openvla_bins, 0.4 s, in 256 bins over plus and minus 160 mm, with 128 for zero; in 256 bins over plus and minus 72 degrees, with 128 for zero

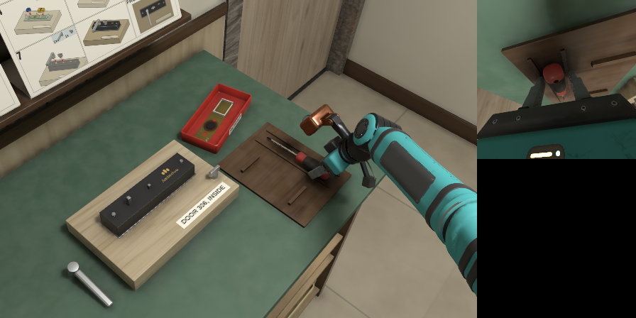R 209 23 1282, -43 33 84, -65 53 -54, 48. Base. Camera 992, 8 -65 -75

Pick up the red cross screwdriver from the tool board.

128 128 128 128 128 128 21 128 128 128
